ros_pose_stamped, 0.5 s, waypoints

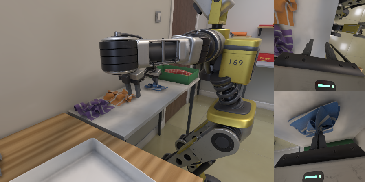R 442 -203 43, 0 -51 -86, 100 0 0, 3. L 303 230 123, 0 -24 -97, -100 1 0, 40. Base. Camera -150 805 413, 57 -75 -35, -79 -61 1
right_pose: {position: {x: 0.4417, y: -0.2026, z: 0.0427}, orientation: {x: 0.683, y: 0.681, z: -0.186, w: 0.184}}
right_gripper: {position: 0.0029}
left_pose: {position: {x: 0.3026, y: 0.2303, z: 0.1226}, orientation: {x: 0.700, y: -0.704, z: 0.087, w: 0.087}}
left_gripper: {position: 0.0401}
base: {forward: 0.0000, left: 0.0000, turn_left: 0.000}

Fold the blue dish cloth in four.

right_pose: {position: {x: 0.4413, y: -0.2145, z: 0.0481}, orientation: {x: 0.705, y: 0.703, z: -0.064, w: 0.063}}
right_gripper: {position: 0.0011}
